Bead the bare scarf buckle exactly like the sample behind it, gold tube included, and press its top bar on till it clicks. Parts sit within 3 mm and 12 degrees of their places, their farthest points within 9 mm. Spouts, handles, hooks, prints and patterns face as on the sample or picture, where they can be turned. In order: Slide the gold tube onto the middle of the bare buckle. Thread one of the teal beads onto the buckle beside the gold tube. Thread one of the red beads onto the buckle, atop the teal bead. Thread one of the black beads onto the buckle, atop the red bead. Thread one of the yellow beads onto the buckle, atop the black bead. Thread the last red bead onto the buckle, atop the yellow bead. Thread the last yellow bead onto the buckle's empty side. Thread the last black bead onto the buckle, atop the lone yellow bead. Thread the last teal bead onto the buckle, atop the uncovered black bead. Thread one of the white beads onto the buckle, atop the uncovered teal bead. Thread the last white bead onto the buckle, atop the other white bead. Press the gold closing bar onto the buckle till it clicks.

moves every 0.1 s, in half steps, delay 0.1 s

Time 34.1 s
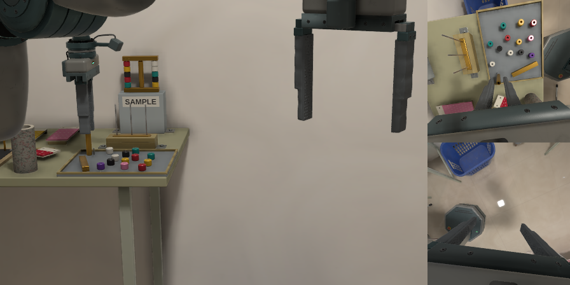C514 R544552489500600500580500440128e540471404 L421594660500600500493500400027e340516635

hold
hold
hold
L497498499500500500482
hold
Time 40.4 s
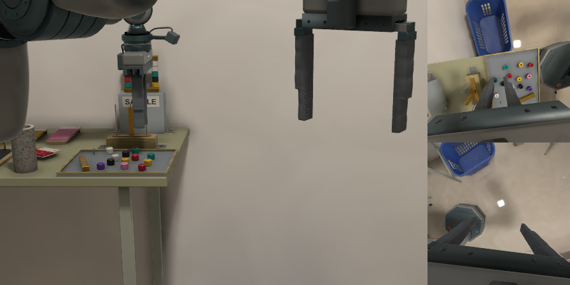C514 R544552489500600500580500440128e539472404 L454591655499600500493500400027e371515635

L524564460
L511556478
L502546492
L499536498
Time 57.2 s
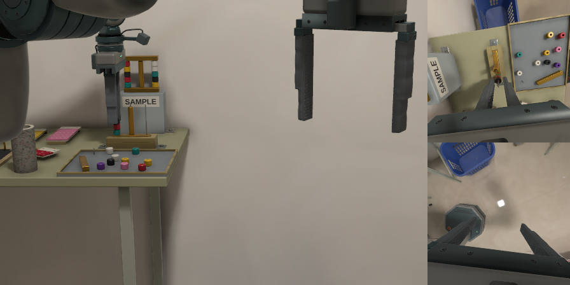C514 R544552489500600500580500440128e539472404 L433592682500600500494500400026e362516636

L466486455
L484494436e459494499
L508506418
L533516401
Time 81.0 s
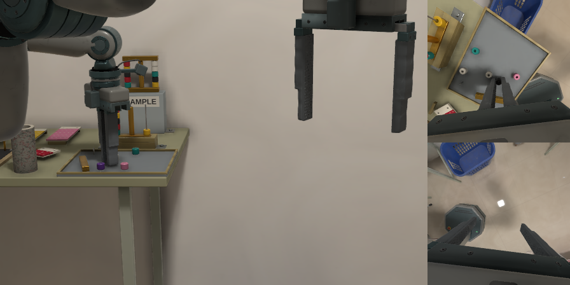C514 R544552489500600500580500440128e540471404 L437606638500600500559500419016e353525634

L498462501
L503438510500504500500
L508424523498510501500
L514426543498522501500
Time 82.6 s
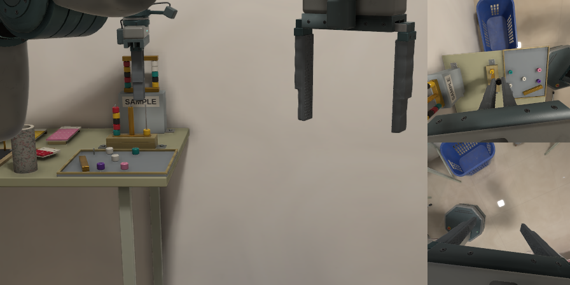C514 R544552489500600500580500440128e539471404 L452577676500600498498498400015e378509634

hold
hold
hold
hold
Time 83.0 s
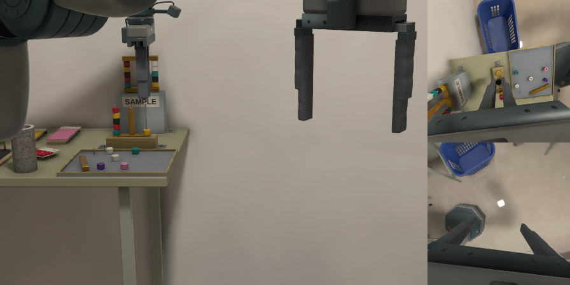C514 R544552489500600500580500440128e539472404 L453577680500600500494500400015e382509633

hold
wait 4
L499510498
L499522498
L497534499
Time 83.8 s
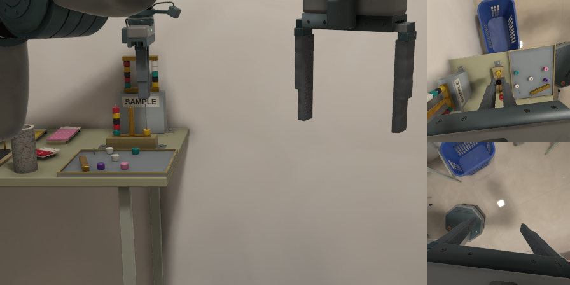C514 R544552489500600500580500440128e539471404 L454577680500600500494500400015e382509633

L497544499e510516497
L497564499e513526495
L497578499e517540493
L497572499
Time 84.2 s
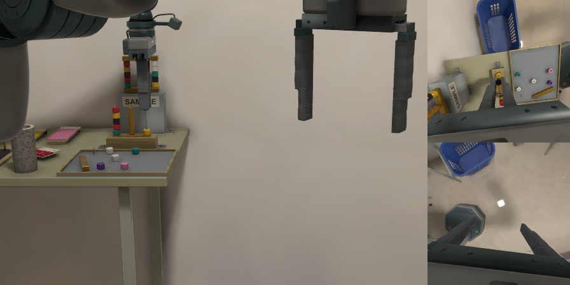C514 R544552489500600500580500440128e539472404 L454585680500600500494500400015e383512633

L496552500
L496526500
hold
L496500497
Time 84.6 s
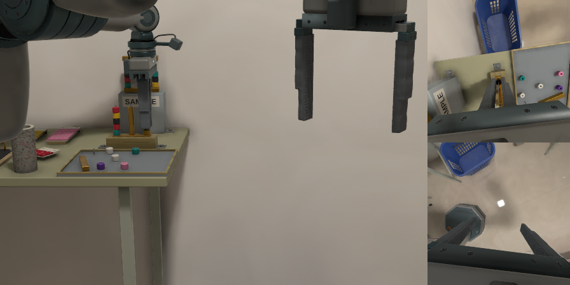C514 R544552489500600500580500440128e539472404 L454596681500600500494500400015e384518632

hold
hold
hold
L497500499500502500510
hold
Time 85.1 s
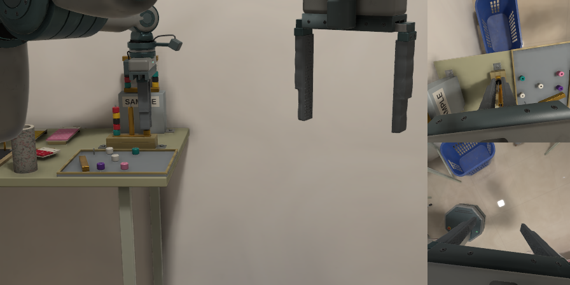C514 R544552489500600500580500440128e539472404 L454596680500600500494500400015e383518632

hold
hold
hold
hold
hold
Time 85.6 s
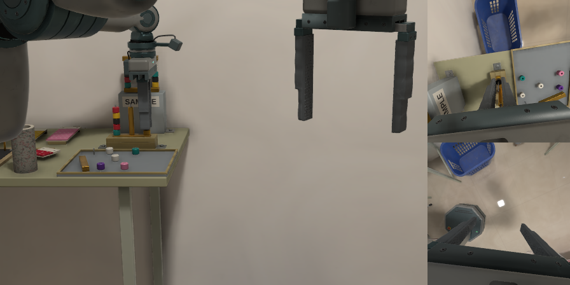C514 R544552488500600500580500440128e539472404 L454596680500600500493500400015e384518632

hold
L501496497
L516488496
L535482493
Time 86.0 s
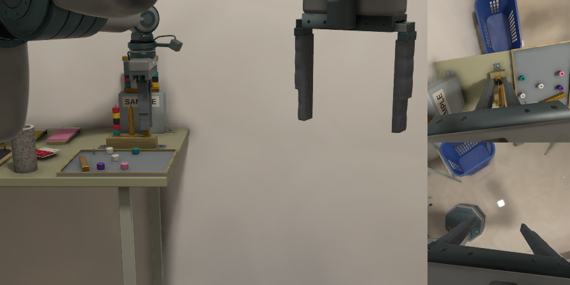C514 R544552489500600500580500440128e539472404 L454596680500600500493500400025e384518632

L540480478
L534482461
L514488445
L486498437
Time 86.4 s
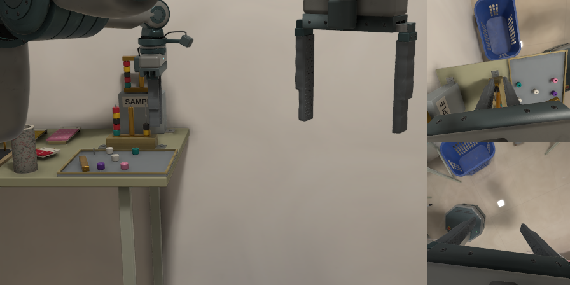C514 R544552489500600500580500440128e539472404 L461593676500600500493500400025e389517631

L451516431e420506520
L427532432e404514520
L430544447
L449550464
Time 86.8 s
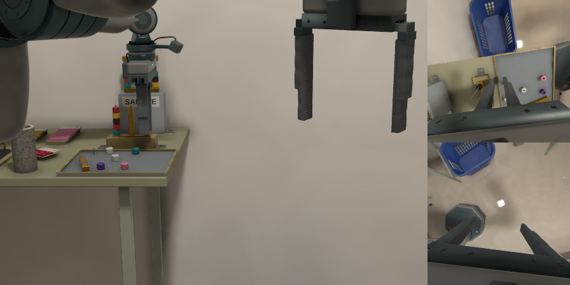C514 R544552489500600500580500440128e539472404 L453597664500600501493501400025e375518634

L474548482
L489540492
L496524497
hold
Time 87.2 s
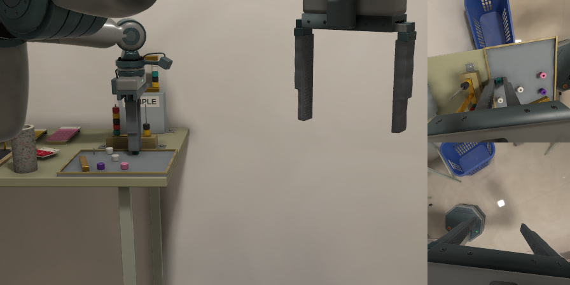C514 R544552489500600500580500440128e539472404 L449605661500600500493500400025e368523634

hold
hold
hold
L497500499500500500486
hold
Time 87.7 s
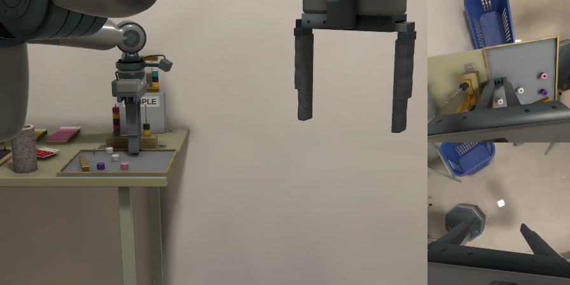C514 R544552489500600500580500440128e539472404 L449605661500600500493500400025e369523634

L497498499
hold
L497496499
L497480499500500500494
L496460502
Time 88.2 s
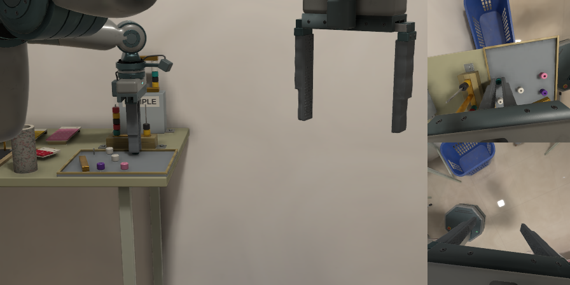C514 R544552489500600500580500440128e539472404 L449605661500600500493500400016e369523634

L499428507
L501404515
L506390528
L509392543e530442502
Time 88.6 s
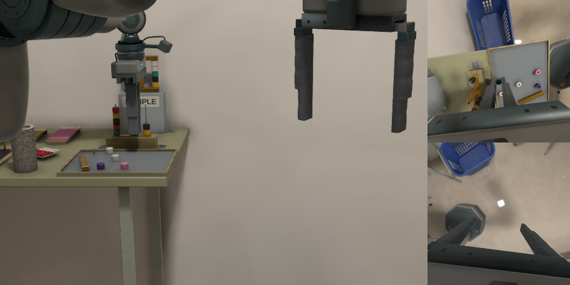C514 R544552489500600500580500440128e539472404 L449592663500600500493500400016e368519635

L516408564e553446497
L518428576
L518456572
L513480559
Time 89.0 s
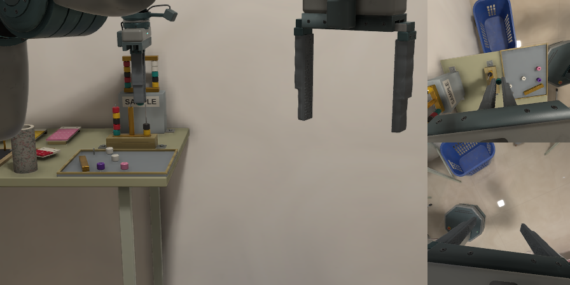C514 R544552489500600500580500440128e540471404 L452577674500600499493499400016e375509635

L506496536
hold
hold
hold
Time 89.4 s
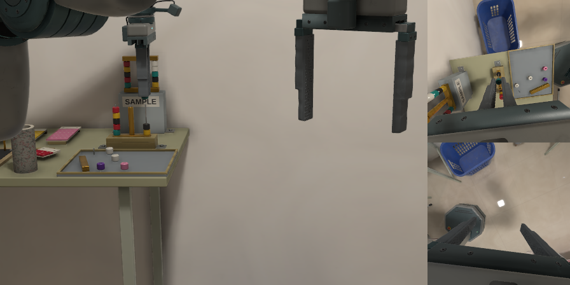C514 R544552489500600500580500440128e540471404 L454576680500600500493500400016e382508633

hold
L499508498
L499518498
L499528498
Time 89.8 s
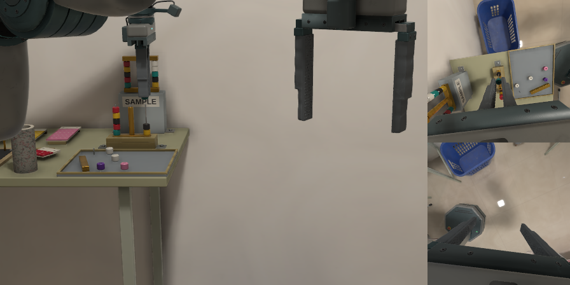C514 R544552489500600500580500440128e540471404 L454577680500600500493500400016e382508633

L497536499
L497552499
L496564500
L496558500
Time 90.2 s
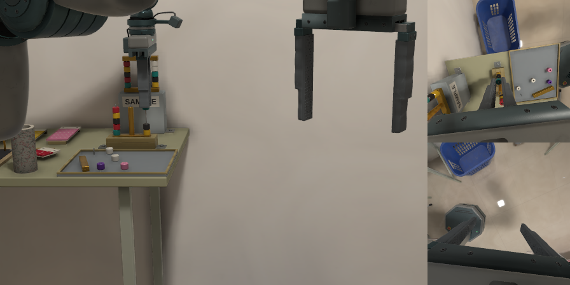C514 R544552488500600500580500440128e540471404 L454584680500600500493500400016e383511633

L496542500
L497520499
hold
hold
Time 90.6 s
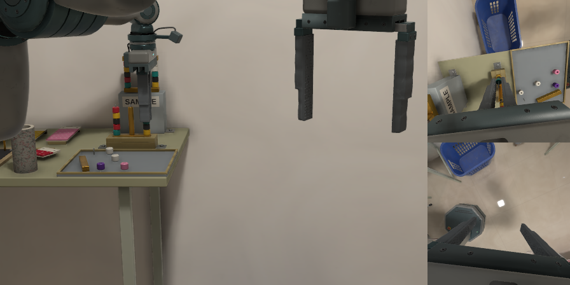C514 R544552489500600500580500440128e540471404 L454591681500600500493500400016e383516632

hold
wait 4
L495498498500498500510
hold
hold
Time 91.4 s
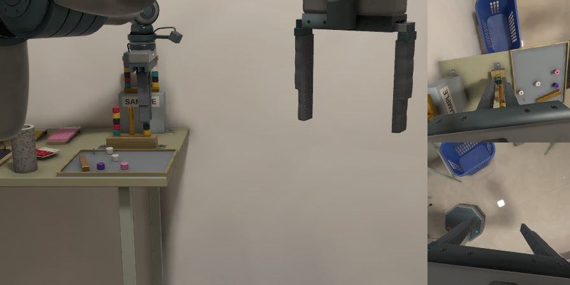C514 R544552489500600500580500440128e540471404 L454591681500600500494500400026e383516632

L497498499
L508494498
L525488496
L538482486
L540480469e534486491
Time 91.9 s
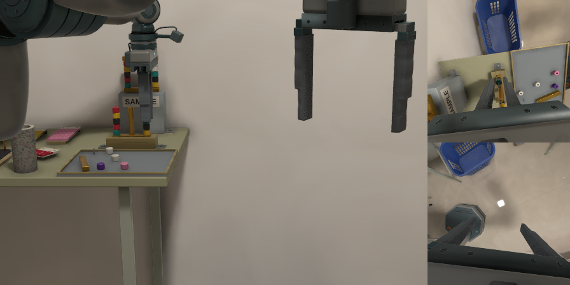C514 R544552489500600500580500440128e540471404 L455591680500600500494500400026e385516632

L526484456
L507490446
L479502436
L452516424
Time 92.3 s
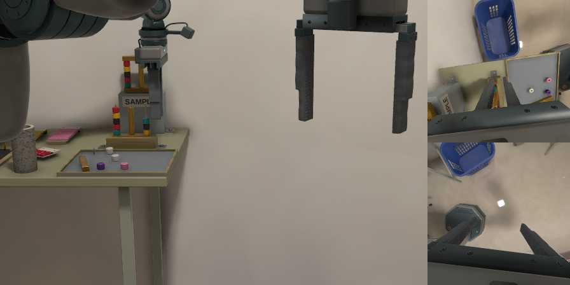C514 R544552488500600500580500440128e539472404 L461588674500600500494500400026e387514632

L430528413
L417536409e392520515
L412538413
L415538419
